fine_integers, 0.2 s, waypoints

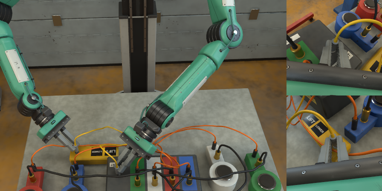R 618 -249 71, 50 69 -53, 82 -58 1, 12. L 738 -89 116, 55 -64 -53, -76 -65 -2, 12. Base. Camera 1355 -41 1108, -68 3 -73, 5 100 0
61767,-24904,7117,-21476,-11177,-12007,1157,73762,-8857,11621,22222,-10411,12359,1159,0,0,0

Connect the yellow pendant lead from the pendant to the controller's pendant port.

61666,-24803,5551,-22582,-10094,-12294,0,73581,-9012,9956,23318,-9251,12591,0,-6,-13,-1
